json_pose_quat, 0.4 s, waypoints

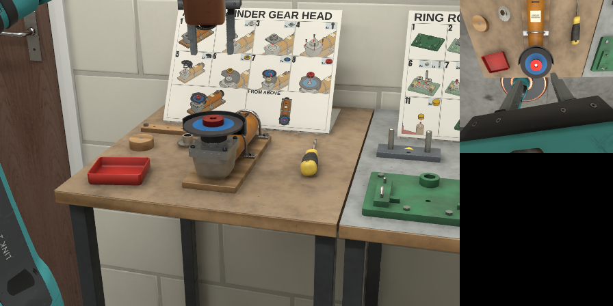R 380 -258 269, -1 0 -100, -4 -100 0, 56. Camera -780 -347 532, 92 5 -38, 4 -100 -3
{"arm": {"position": [0.380, -0.258, 0.269], "rotation": [0.002, 1.000, -0.020, -0.003], "gripper": 0.056}}

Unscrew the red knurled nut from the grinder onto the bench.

{"arm": {"position": [0.370, -0.254, 0.131], "rotation": [-0.003, 1.000, -0.020, 0.001]}}
